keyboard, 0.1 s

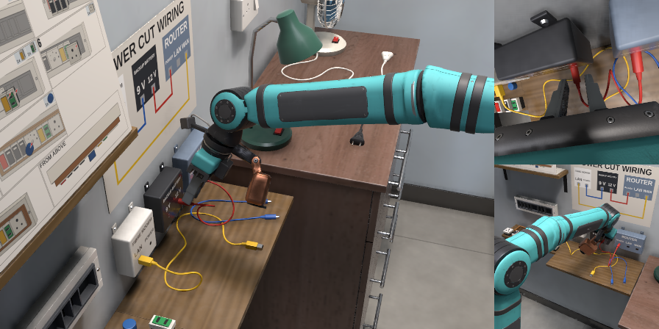R -122 796 1030, -44 89 -9, 30 24 92, 26. Base. Camera 921, 0 57 82, 100 0 0

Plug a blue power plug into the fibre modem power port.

> d12 r1 w2 q7 l1 z2
